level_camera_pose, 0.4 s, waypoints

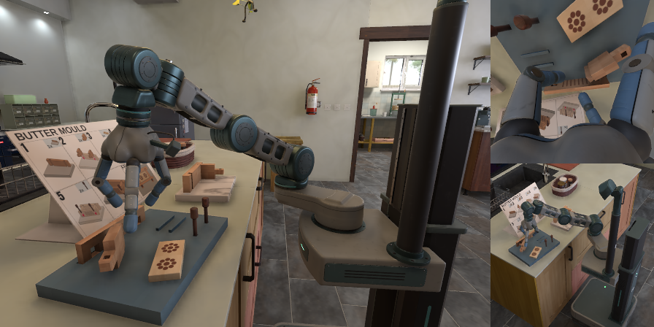R -234 197 490, -14 99 9, -93 -11 -36, 42, tips 0 -31 158, 124 0 138, 0 31 157, -124 0 138. Base. Camera 323, 0 24 97, 100 0 0
R442549373486599509407489464042t500500500i500500500m500500500r500500500 B500500500

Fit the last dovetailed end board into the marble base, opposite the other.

R438553354496599513403500476042t500499500r501500501
